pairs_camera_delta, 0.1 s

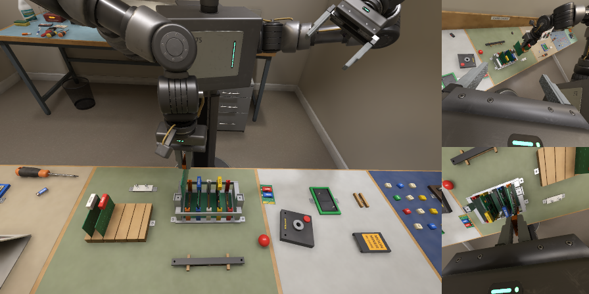R -97 44 545, -7 70 71, -100 -8 -2, 11. L 266 -242 503, -70 71 4, -70 -70 15, 110. Base. Camera 639, 7 -70 -71

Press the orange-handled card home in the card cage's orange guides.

R: position x=+3 y=+19 z=+23 rotation rx=+0.3 ry=-3.0 rz=-2.9 grip=-11 | L: position x=+0 y=+0 z=+0 | base forward=+0 left=+0 turn_left=+0.0
